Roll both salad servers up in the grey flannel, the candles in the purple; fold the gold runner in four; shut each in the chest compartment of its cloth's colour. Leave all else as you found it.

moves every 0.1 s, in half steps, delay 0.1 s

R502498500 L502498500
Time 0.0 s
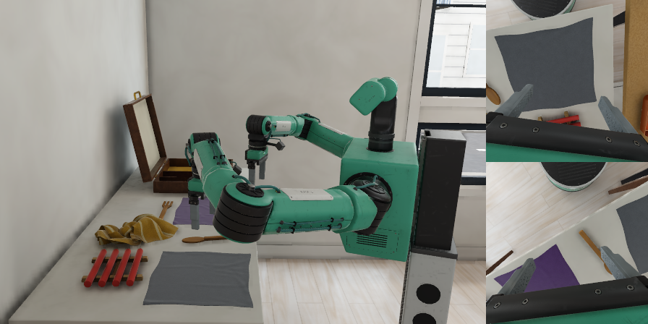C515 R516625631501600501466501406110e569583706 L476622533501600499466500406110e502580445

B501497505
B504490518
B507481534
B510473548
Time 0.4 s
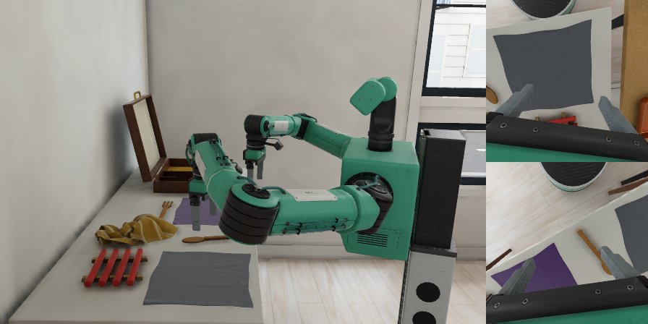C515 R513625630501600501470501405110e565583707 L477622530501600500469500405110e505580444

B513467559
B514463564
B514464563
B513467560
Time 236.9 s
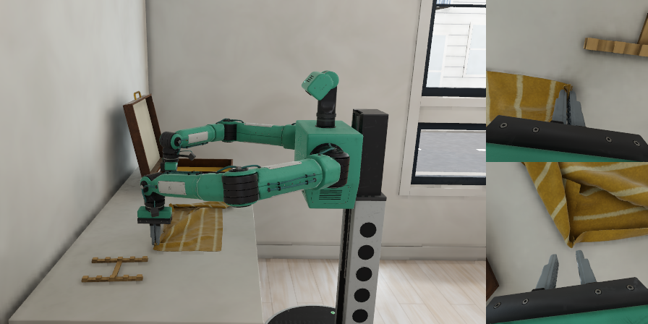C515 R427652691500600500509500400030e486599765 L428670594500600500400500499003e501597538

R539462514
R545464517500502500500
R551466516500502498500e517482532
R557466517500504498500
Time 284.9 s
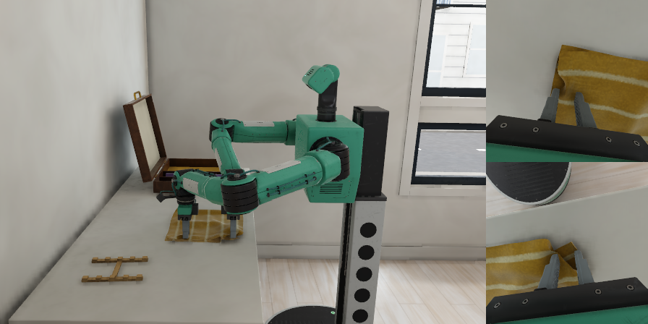C515 R495672618499600500501500400028e480590707 L451672617500600500499500600028e501603539

R503498493 L503498493
L501498496
R502498500
hold
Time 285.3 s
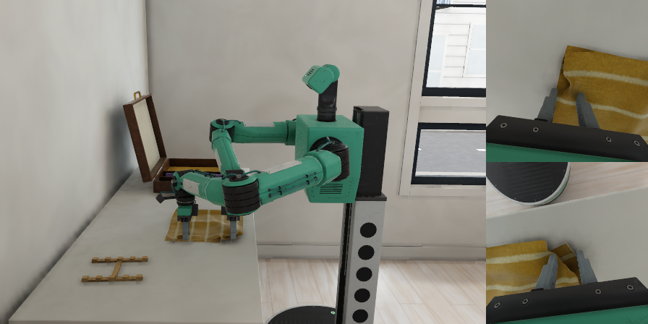C515 R495672617500600500501500400032e480590705 L452672615500600500499500600032e502603538

hold
R502480502 L502482502
R502462502 L502464502
R501452504 L502450502
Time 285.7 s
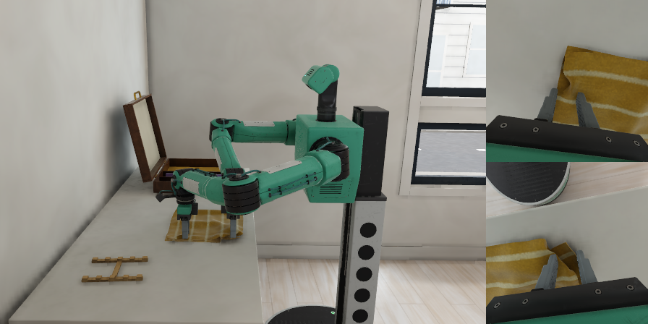C515 R495669616500600500501500400032e480589705 L451670615500600500499500600032e502602538

R501446506500500500503 L501446504500500500503
R500446512 L500448510
R499454520 L499454518
R497460531 L499460531e479476524
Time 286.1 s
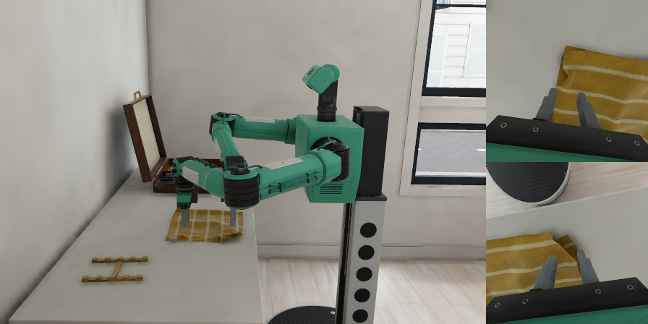C515 R494659618500600500501500400035e480583708 L451659616500600500499500600035e502598538

R497462543500500500503e499472543 L495462543498500500503e475478532
R497464555e498472553 L493464556e466486542
R496470563 L492468564e466486552
R494480566 L492478566
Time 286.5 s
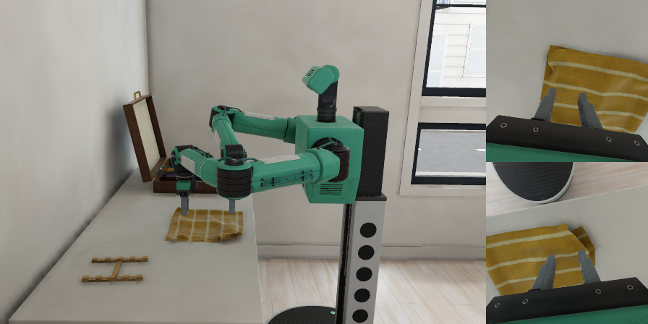C515 R493651628499600500501500400038e480577717 L450651626500600500499500600038e497593544

R496484561 L492484562
R498488551 L494488552
R498494539500500500503 L498492539500500500503
R499496520 L499496520
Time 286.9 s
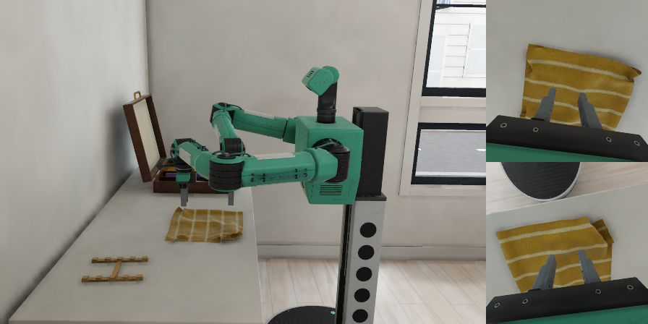C515 R492648640500600499501499400038e480575730 L448648638500600499499501600039e490592555

R501498508
hold
L502498500
hold
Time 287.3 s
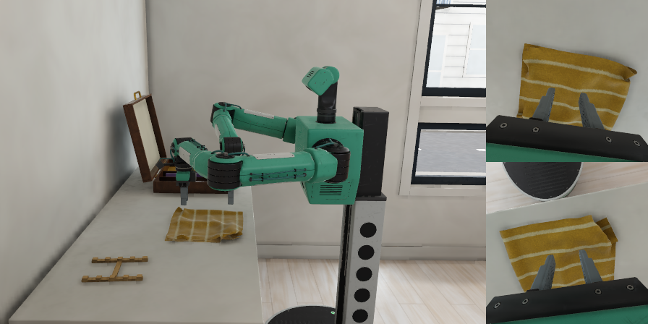C515 R492648642500600499501499400041e480575733 L447648640500600499499501600041e489592557

hold
R514510496500500500497
R525524490500498500493e495510483
R531540489e496514472
R535550488e495524470
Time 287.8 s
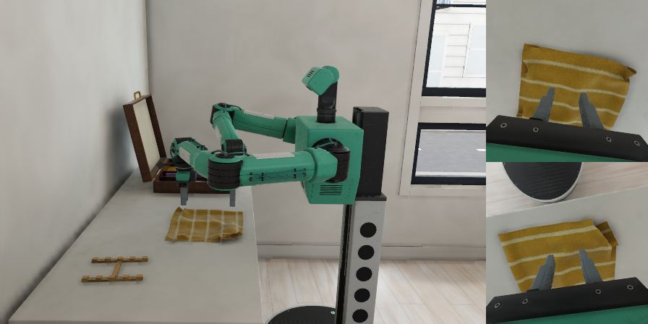C515 R494651641500600500502500400041e480576731 L447648640500600499499501600041e489591557

R533556489500500500500
R527558492500500500497
R519560495
R514558496
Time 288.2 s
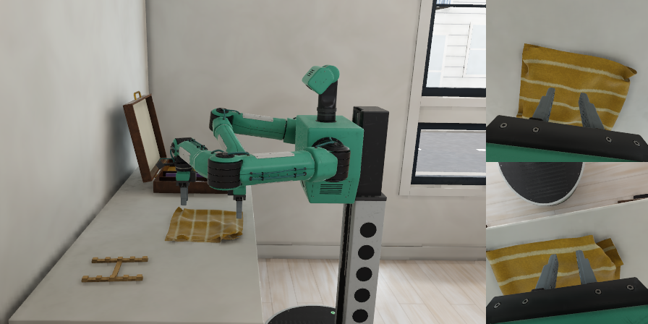C515 R500663638500600500502500400031e479582725 L447648640500600499499501600041e489591557

R510546498
R506530501
R504514501
hold
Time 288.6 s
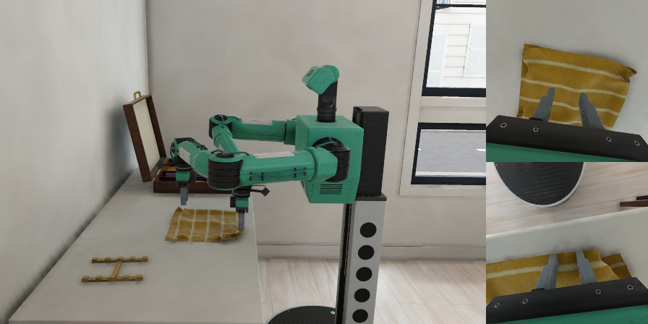C515 R502673638500600500502500400031e478588723 L447648640500600499499501600041e489591557

hold
R500498502
hold
hold
hold
